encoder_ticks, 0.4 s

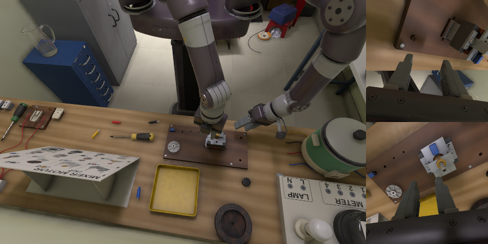R joints -39 55 28 60 0 36 57, 438 116 143, 0 0 -100, 31 95 0, 30. L joints 34 69 13 99 62 33 99, 355 256 75, 4 -55 -83, 24 -80 55, 50. Torso joints 866. Base. Camera 738 89 738, -49 -10 -87, -14 99 -4
1607,2676,2365,2735,2050,2460,2694,30,2430,2831,2200,3169,2751,2426,3178,50,866,0,0,2048

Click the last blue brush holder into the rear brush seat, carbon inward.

1683,2549,2487,2905,2046,2300,3084,30,2430,2831,2200,3169,2750,2426,3178,50,866,0,0,2048
